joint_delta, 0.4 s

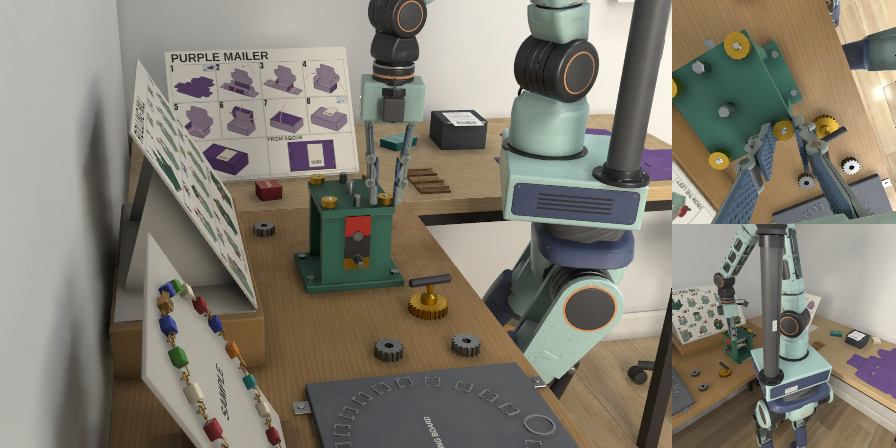R joints -41 8 -2 132 0 40 120, 293 213 173, 1 0 -100, -99 -17 -1, 25. Torso joints 389. Base. Camera 193 1386 633, 14 -90 -41, -99 -16 3

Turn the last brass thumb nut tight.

R503498500503505495493515 B500500500
